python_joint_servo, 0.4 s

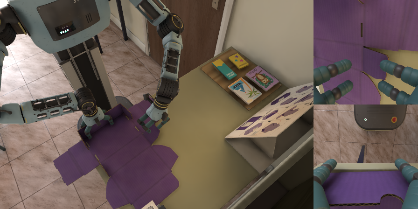R joints 61 41 -103 116 56 -73 -8, 314 -117 10, -3 -1 -100, -1 100 0, 96, tips 19 -56 131, 19 56 131, -19 57 131, -19 -55 131. L joints 39 28 -56 85 65 -71 -47, 480 54 46, 2 -43 -90, -4 90 -43, 38, tips 19 27 111, 19 -28 112, -19 -27 112, -19 27 111. Torso joints 772. Base. Camera 901 -170 938, -47 29 -83, 59 81 -5
right.servo_j([1.061, 0.716, -1.805, 2.020, 0.978, -1.272, -0.141])
right.gripper.move(0.096)
right.move_thumb(0.019, -0.056, 0.131)
right.move_index(0.019, 0.056, 0.131)
right.move_middle(-0.019, 0.057, 0.131)
right.move_ring(-0.019, -0.055, 0.131)
left.servo_j([0.682, 0.494, -0.985, 1.491, 1.137, -1.235, -0.812])
left.gripper.move(0.038)
left.move_thumb(0.019, 0.027, 0.111)
left.move_index(0.019, -0.028, 0.112)
left.move_middle(-0.019, -0.027, 0.112)
left.move_ring(-0.019, 0.027, 0.111)
torso.move(0.772)
base.move(0.000, 0.000, 0.000)

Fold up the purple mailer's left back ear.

right.servo_j([1.048, 0.710, -1.809, 1.987, 1.000, -1.249, -0.174])
right.gripper.move(0.095)
right.move_thumb(0.019, -0.056, 0.132)
right.move_middle(-0.019, 0.040, 0.134)
right.move_ring(-0.019, -0.031, 0.133)
left.servo_j([0.640, 0.553, -0.950, 1.486, 1.195, -1.197, -0.900])
left.gripper.move(0.039)
left.move_thumb(0.019, 0.028, 0.112)
left.move_middle(-0.019, -0.027, 0.111)
left.move_ring(-0.019, 0.028, 0.112)
torso.move(0.771)
